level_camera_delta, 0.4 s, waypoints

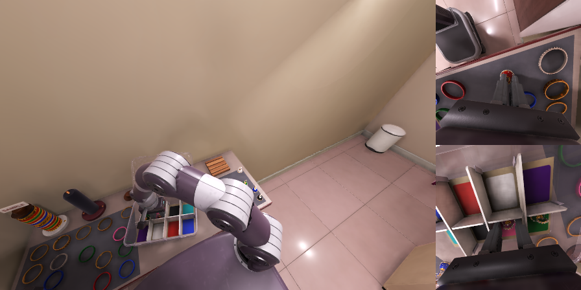R -282 727 268, 0 100 0, -99 0 -15, 30. L -569 731 -29, 1 100 0, -100 1 3, 11. Base. Camera 1615, 0 70 72, 100 0 0

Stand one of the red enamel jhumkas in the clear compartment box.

R501480500500500500500 L502475501500500500490 B500500500
